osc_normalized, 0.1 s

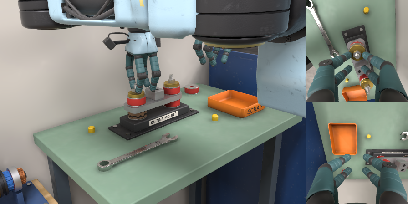R 442 -174 149, 0 0 -100, 0 100 0, 27, tips 19 -21 131, 19 21 131, -19 21 131, -19 -21 131. L 487 39 113, 0 0 -100, 96 -28 0, 22, tips 19 19 131, 19 -19 131, -19 -19 131, -19 19 131. Base. Camera -119 495 346, 73 -59 -35, -64 -77 -4

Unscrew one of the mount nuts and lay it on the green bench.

[0.000, 0.000, 0.000, 0.000, 0.000, 0.000, 0.52, 0.000, 0.000, 0.000, 0.000, 0.000, 0.000, 0.000, 0.000, 0.000, 0.000, 0.000, 0.000, -0.017, 0.012, 0.000, 0.000, 0.000, -0.342, 0.60, 0.000, 0.000, 0.000, 0.000, 0.000, 0.000, 0.000, 0.000, 0.000, 0.000, 0.000, 0.000, 0.000, 0.000, 0.000]
